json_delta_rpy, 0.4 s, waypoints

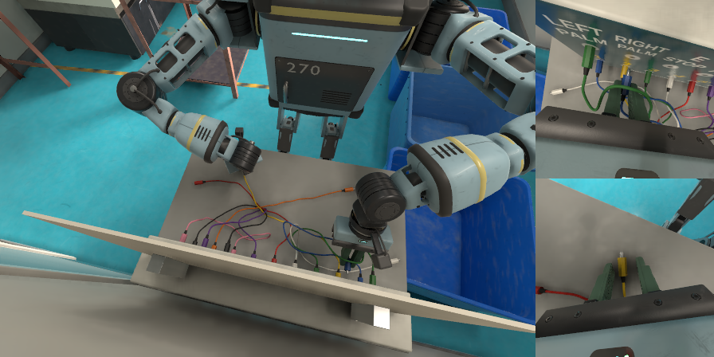R 284 -217 15, -36 -26 -89, -59 81 0, 35. L 566 136 154, 43 -1 -90, 0 -100 0, 12. Base. Camera 675 -15 765, -42 -12 -90, -21 98 -3

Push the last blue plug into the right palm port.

{"right": {"position": {"x": 0.7, "y": -0.7, "z": -3.1}, "rotation": {"roll": 0.1, "pitch": -0.2, "yaw": -0.1}}, "left": {"position": {"x": 14.1, "y": -2.1, "z": 2.1}, "rotation": {"roll": 0.0, "pitch": 2.5, "yaw": 0.0}, "grip": 0.00}, "base": {"forward": 0.1, "left": 0.0, "turn_left": 0.0}}
